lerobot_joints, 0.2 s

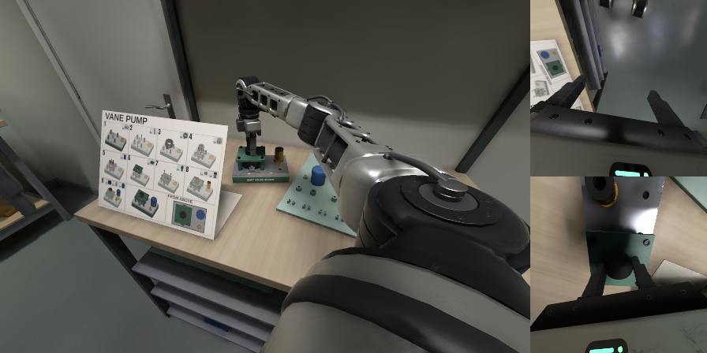R joints 84 54 -71 44 -103 97 114, 517 -528 110, 0 0 -100, -82 57 0, 45. L joints 108 18 -76 90 -72 109 -103, 402 38 288, 0 0 -100, 0 100 0, 110. Torso joints 428. Base. Head -52 36. Camera 94 -69 437, 50 -64 -59, -79 -62 0
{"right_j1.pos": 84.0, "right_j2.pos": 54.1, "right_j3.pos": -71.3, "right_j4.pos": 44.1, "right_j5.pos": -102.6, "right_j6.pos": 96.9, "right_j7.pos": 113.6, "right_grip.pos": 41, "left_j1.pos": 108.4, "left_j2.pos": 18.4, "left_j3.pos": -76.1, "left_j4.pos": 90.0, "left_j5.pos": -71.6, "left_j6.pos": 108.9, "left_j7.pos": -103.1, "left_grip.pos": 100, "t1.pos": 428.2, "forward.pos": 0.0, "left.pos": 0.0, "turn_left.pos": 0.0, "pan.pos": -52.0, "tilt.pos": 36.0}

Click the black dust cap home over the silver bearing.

{"right_j1.pos": 84.0, "right_j2.pos": 53.9, "right_j3.pos": -71.4, "right_j4.pos": 43.5, "right_j5.pos": -102.6, "right_j6.pos": 97.0, "right_j7.pos": 113.2, "right_grip.pos": 32, "left_j1.pos": 108.3, "left_j2.pos": 18.3, "left_j3.pos": -76.1, "left_j4.pos": 90.0, "left_j5.pos": -71.6, "left_j6.pos": 108.9, "left_j7.pos": -103.0, "left_grip.pos": 100, "t1.pos": 428.6, "forward.pos": 0.0, "left.pos": 0.0, "turn_left.pos": 0.0, "pan.pos": -52.0, "tilt.pos": 36.0}
